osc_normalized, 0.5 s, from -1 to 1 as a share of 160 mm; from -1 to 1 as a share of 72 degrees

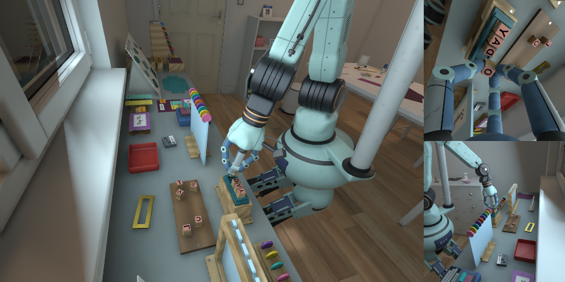R 307 254 135, 21 4 -98, 95 24 21, 14, tips 0 -27 147, 8 5 147, -8 5 147. Camera 423 643 515, -11 -80 -59, -99 8 8

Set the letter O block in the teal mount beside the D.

[-0.015, -0.006, -0.099, 0.006, -0.001, -0.018, 0.83, 0.000, 0.000, 0.000, 0.000, 0.000, 0.000, 0.000, 0.000, 0.000]
